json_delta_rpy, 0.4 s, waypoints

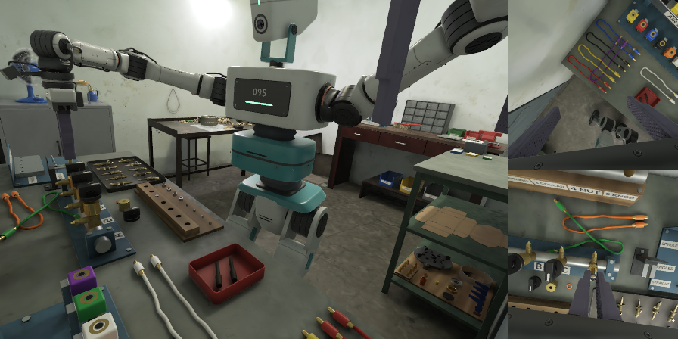R 555 -306 979, 0 0 -100, -22 -98 0, 11. L 464 464 1175, 0 0 -100, 59 -81 0, 128. Base. Camera 811 461 1195, -78 -54 -32, -59 81 8

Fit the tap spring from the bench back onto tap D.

{"right": {"position": {"x": 0.2, "y": 0.3, "z": -7.5}, "grip": 0.00}, "left": {"position": {"x": 0.0, "y": 0.1, "z": 0.0}}, "base": {"forward": -0.1, "left": 0.0, "turn_left": 0.0}}
